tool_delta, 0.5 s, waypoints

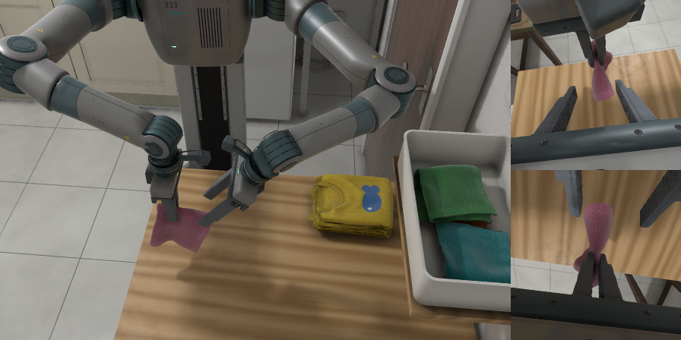R -207 997 774, -3 100 1, -9 0 -100, 9. L -121 956 759, -63 78 5, 9 0 100, 72. Base. Camera 1184, -1 74 68, 100 1 0

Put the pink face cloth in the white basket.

R500500500500500499496 L507509568 B500500500
